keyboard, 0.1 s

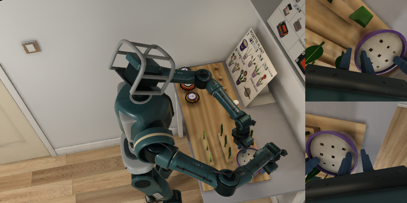R 377 1491 777, -6 99 11, 50 13 -86, 24. L 308 1492 896, 6 99 -11, 50 -12 -86, 24. Base. Camera 1609, -8 76 64, 99 10 0

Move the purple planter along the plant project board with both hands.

-
